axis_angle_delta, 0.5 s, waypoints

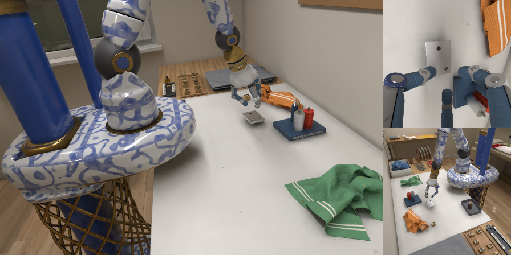R 453 149 97, 35 12 -93, 86 -43 27, 40, tips 0 -28 147, 24 14 147, -24 14 147. Base. Camera 184 -614 463, 4 87 -49, 98 -12 -13

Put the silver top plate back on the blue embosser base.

position: -0.5 0.4 -1.3; rotation: 0.12 -0.41 0.90 1.0; gripper: 4.0; thumb: 0.0 0.1 0.0; index: 0.0 0.0 0.0; middle: 0.0 0.0 0.0
base: 0.0 0.0 0.0
